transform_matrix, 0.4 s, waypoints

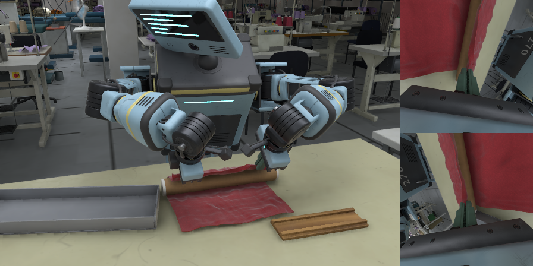R 518 -119 80, -60 -5 -80, 79 11 -60, 2. L 494 93 82, -59 -8 -80, -80 -9 60, 2. Base. Camera 1289 -184 509, -92 13 -37, 14 99 0
right matrix: -0.119 0.790 -0.602 0.518 0.993 0.108 -0.055 -0.119 0.022 -0.604 -0.797 0.080; gripper: 0.002
left matrix: 0.118 -0.795 -0.595 0.494 -0.993 -0.089 -0.078 0.093 0.009 0.600 -0.800 0.082; gripper: 0.002
base: 0.000 0.000 0.000

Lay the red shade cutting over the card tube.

right matrix: -0.119 0.777 -0.618 0.524 0.993 0.101 -0.064 -0.118 0.012 -0.621 -0.784 0.069; gripper: 0.000
left matrix: 0.118 -0.787 -0.605 0.500 -0.993 -0.090 -0.077 0.095 0.006 0.610 -0.792 0.071; gripper: 0.000
